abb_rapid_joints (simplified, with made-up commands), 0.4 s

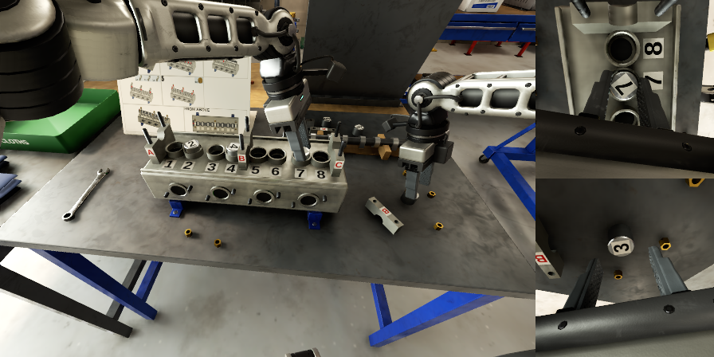R joints 106 60 -125 90 -83 90 -4, 400 -409 52, -30 -18 -94, 50 -87 0, 55. L joints 106 -10 -113 53 -43 71 -67, 463 -141 145, -17 -30 -94, -87 50 0, 30. Torso joints 378. Base. Head -9 46. Camera 119 -13 432, 68 -11 -72, -16 -99 0
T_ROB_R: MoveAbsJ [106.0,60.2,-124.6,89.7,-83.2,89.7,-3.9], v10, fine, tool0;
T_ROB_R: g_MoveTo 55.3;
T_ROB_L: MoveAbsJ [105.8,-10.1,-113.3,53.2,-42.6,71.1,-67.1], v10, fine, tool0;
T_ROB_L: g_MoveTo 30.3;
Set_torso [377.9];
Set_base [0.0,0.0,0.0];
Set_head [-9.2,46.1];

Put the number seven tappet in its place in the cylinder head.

T_ROB_R: MoveAbsJ [103.5,59.6,-124.6,89.1,-83.6,87.1,-4.1], v50, fine, tool0;
T_ROB_L: MoveAbsJ [105.8,-10.1,-113.3,53.1,-42.6,71.2,-67.1], v10, fine, tool0;
T_ROB_L: g_MoveTo 20.6;
Set_base [-0.1,0.0,0.0];
